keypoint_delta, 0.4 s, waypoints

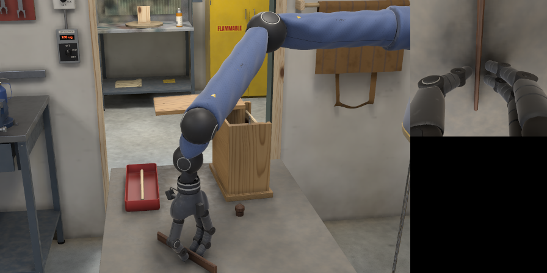R -46 770 1231, 1 100 -1, 74 0 67, 22, tips 0 -23 177, 15 21 178, -15 21 178. Base. Camera 797, 0 34 94, 100 1 0

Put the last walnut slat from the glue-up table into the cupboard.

R501500500507500507490500492t500506500i500495500m500495500 B500500500
